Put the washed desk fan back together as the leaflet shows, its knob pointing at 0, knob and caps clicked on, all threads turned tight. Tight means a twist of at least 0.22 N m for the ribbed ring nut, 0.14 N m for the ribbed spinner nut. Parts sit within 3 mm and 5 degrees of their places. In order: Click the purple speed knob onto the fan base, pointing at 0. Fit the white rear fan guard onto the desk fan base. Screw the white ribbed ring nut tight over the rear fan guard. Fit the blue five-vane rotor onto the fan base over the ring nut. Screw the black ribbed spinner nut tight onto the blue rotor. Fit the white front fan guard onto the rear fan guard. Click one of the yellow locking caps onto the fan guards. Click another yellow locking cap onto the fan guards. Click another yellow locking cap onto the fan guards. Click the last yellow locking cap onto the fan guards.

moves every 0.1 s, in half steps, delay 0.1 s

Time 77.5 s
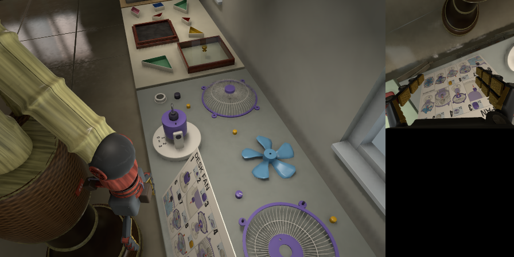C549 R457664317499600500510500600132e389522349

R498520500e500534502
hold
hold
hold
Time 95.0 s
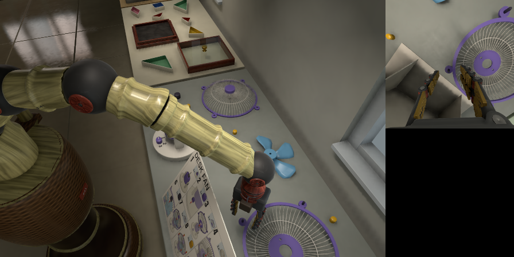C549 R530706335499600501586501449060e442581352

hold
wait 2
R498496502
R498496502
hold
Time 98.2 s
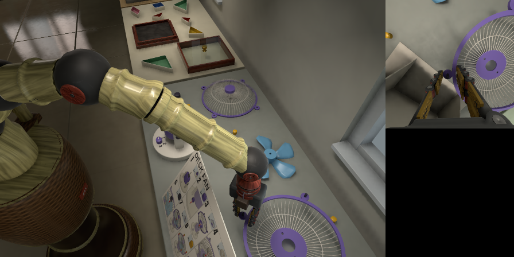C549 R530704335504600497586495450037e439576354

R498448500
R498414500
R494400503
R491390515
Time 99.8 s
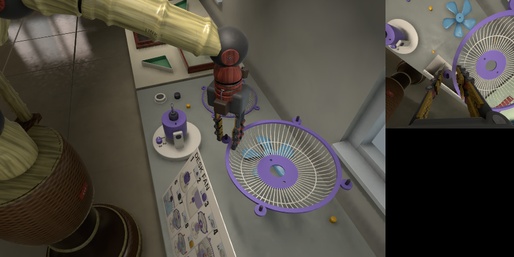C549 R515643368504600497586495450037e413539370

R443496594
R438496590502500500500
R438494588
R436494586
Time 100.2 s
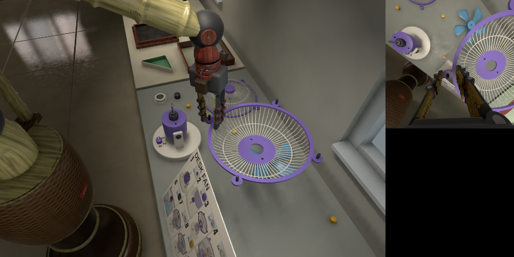C549 R504643387504600497586495450037e404533378

R434496587
R432496585
R429496583
R427496581
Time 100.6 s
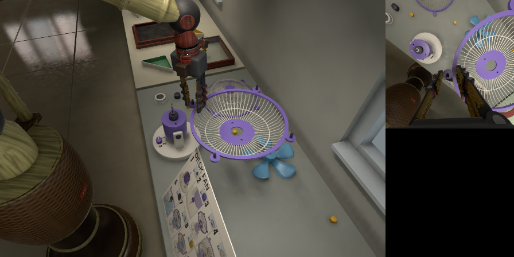C549 R493643403504600497586495450037e396529384

R425496579502502500500
R423494578
R421496576
R421494574
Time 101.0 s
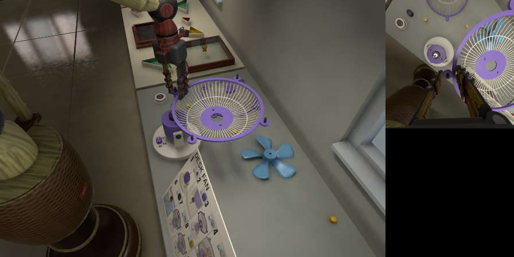C549 R476643421504600497586495449037e387526388

R418496572
R416498570
R414502568
R414508564
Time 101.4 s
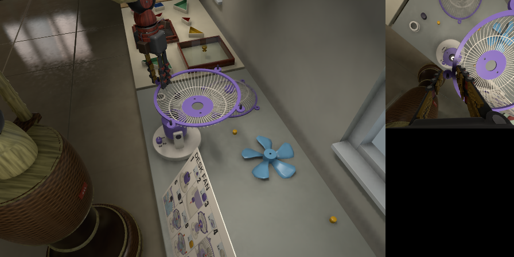C549 R460643436504600497586495449037e378523392

R415518562
R415528560
R421538556
R439558538
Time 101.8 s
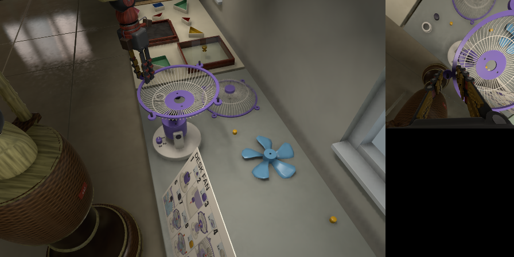C549 R446647448504600497586495449037e372522395

R464576521
R484576505
R494560501
R498530498
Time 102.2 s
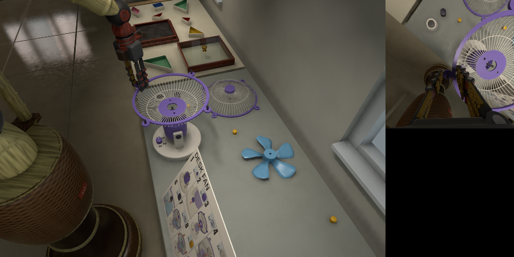C549 R437663454503600497586496449037e374526401

hold
hold
hold
hold
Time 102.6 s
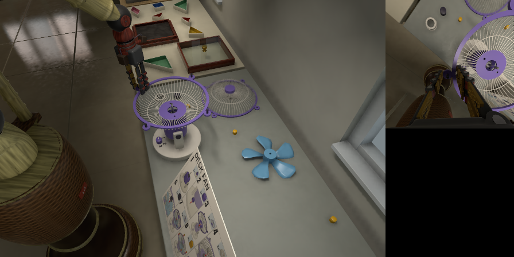C549 R437665454504600498586496449037e375527402

R500498498
hold
R500498496
hold
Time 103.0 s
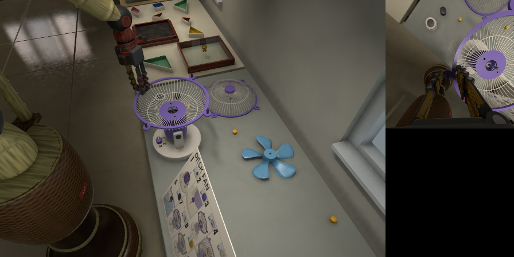C549 R437666454503600497586496449037e375527402

hold
R498496498
hold
Re513496513
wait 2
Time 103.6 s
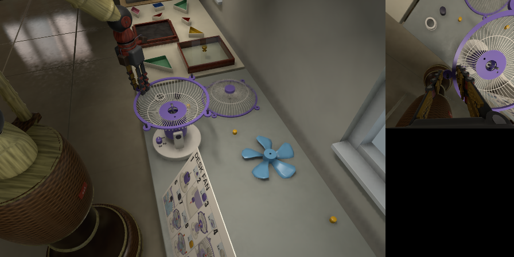C549 R437666454504600498586496449037e376527402

R498508498
R496518498
R496524498
R496522498
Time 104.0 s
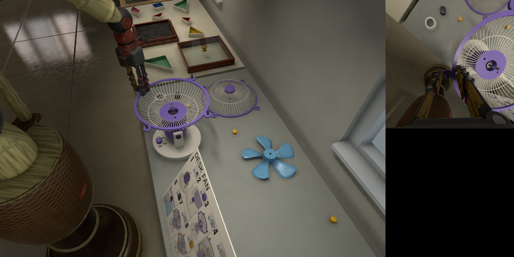C549 R437668454503600497586496449037e377527403

R498522498
R496520496
R498520498
R498518498
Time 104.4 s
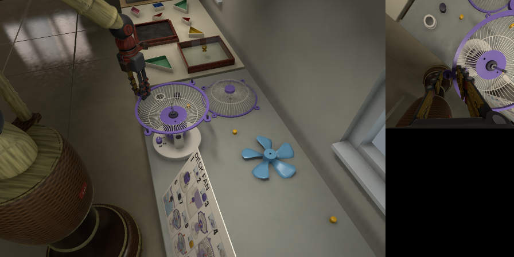C549 R437673454503600497586496449037e379529405

R498510498
hold
hold
hold
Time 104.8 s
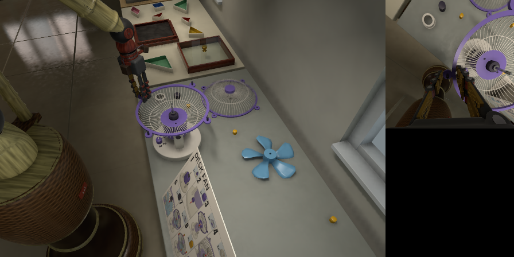C549 R437676454504600497586495449037e380530407

hold
R498498498502500502515
hold
hold
hold
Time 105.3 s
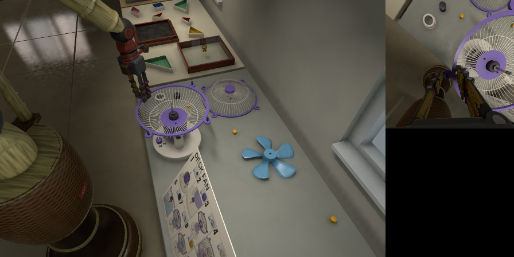C549 R437676454504600498586496449037e380530406

hold
hold
hold
hold
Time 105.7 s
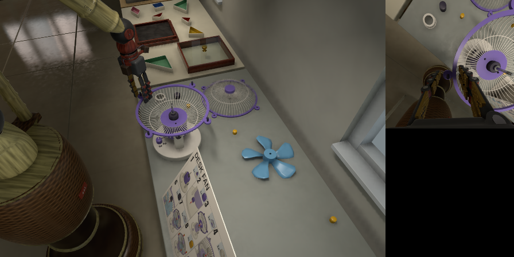C549 R437676454503600498586496449052e380531407

R498486498
R498468498
R499448506500492500500
R500434516498478500500
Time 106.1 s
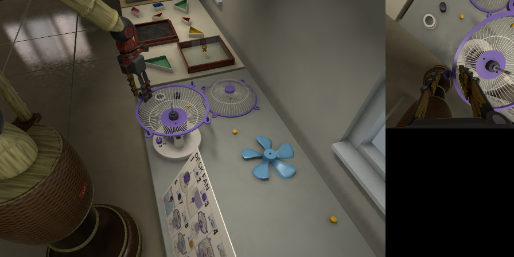C549 R437674454503600498586496449052e379530405

R503442536498454500527
R505466556498430502500
R507496570496414504500
R509514575496408504500
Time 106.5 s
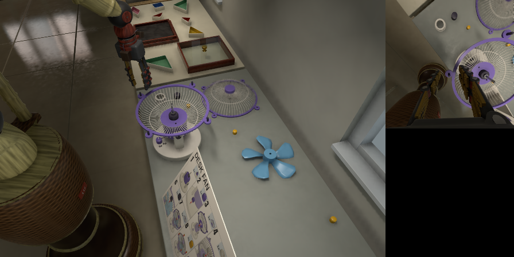C549 R438664461504600498597496476052e377527405

R507528574498406502500
R507542572500406502500
R505560572500406502500
R507578574500408502500
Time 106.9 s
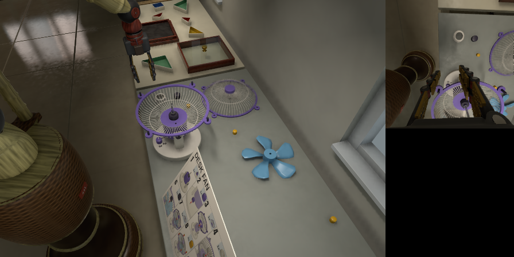C549 R440670476502600498592499539055e382534416

R507592574500406502500
R509596573502406502500
R507596574502406502500
R507596574502408502500
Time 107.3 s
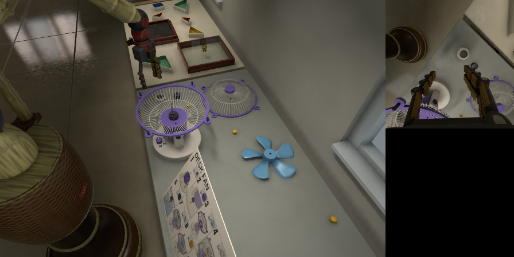C549 R442685489501600498556502583079e391548431

R506594568502414502500
R506588560504424500500
R504576542504442500500
R502558524504464500500
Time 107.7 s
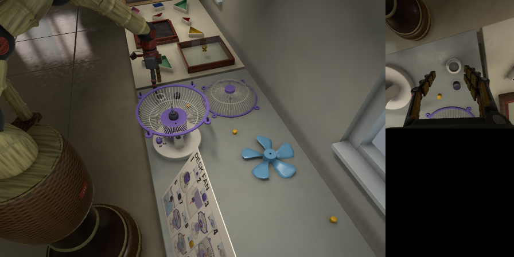C549 R444707506499600498491502600079e396566444

R501536510504484500500
R498514502
R498500498502500498500
hold
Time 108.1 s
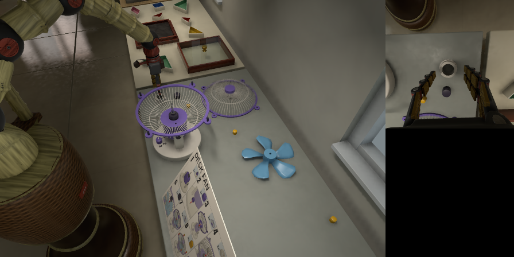C549 R444716509499600499474500597079e398573448

hold
R498498498
hold
R498496498
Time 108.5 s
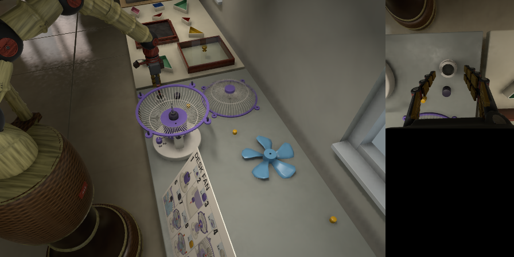C549 R444716509500600500474500597079e398573448

R496494498
hold
hold
hold
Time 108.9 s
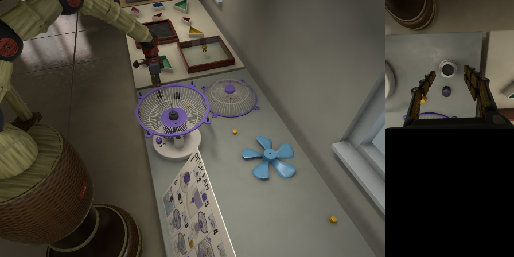C549 R444715509500600500474500597079e398573448

R501518494
R505540489500500500464
R503556488
R502548496
